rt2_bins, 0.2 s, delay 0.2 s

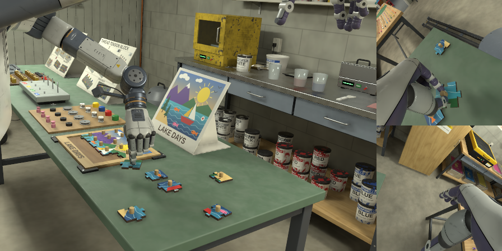R 607 -13 469, 0 0 -100, 100 0 0, 96, tips 15 -12 123, 21 106 124, 4 106 125, -13 107 122, -28 104 102. L 372 378 64, 0 0 -100, -6 100 0, 1, tips 15 -34 124, 16 -56 126, 6 -44 66, -10 -41 59, -21 -41 53. Camera 247 -568 478, 27 91 -31, 96 -26 7

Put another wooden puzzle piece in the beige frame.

0 128 128 128 128 128 128 0 128 128 128 128 128 128 128 128 128 128 128 128 128 128 128 119 159 128 128 128 74 255 128 127 128 128 128 128 128 128 128 128 127 127 128 128 128
